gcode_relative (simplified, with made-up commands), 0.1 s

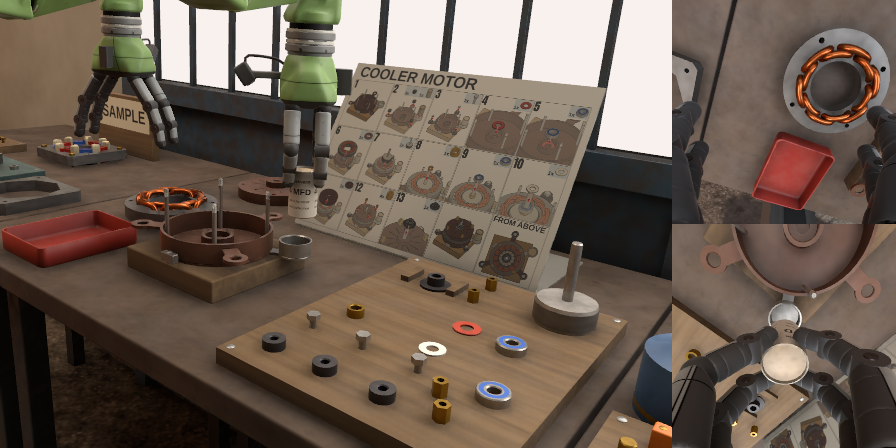R 587 35 123, 0 0 -100, 65 76 0, 11, tips 20 -12 146, 18 15 146, -18 13 146, -18 -13 145. L 529 405 124, 0 0 -100, 48 -88 0, 126, tips 18 74 147, 18 -74 147, -18 -74 147, -18 74 147. Base. Camera 62 -554 307, 67 68 -30, 72 -69 6

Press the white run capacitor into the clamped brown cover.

T1 G91 G1 X0.0 Y0.2 Z-1.0 A0.0 B0.0 C0.0 S0.0
